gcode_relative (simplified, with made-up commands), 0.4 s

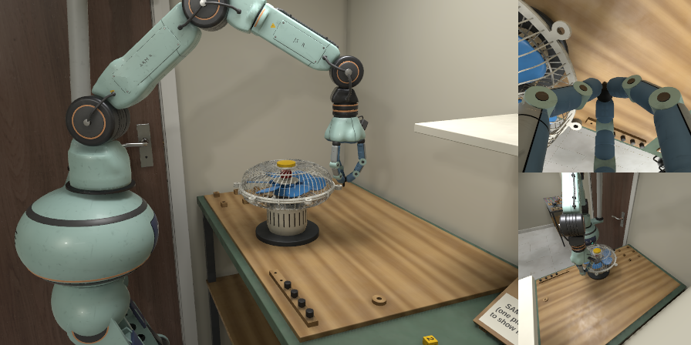R 537 -224 197, 0 0 -100, 0 -100 0, 8, tips 0 -11 146, 10 5 146, -11 7 146. Base. Camera 18 -1115 494, 31 91 -27, 94 -33 -3

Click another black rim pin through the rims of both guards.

G91 G1 X18.2 Y53.6 Z-5.2 A0.0 B0.0 C0.0 S10.4
M100 (index) 0.1 0.7 1.0
M100 (middle) -0.3 -1.0 0.3
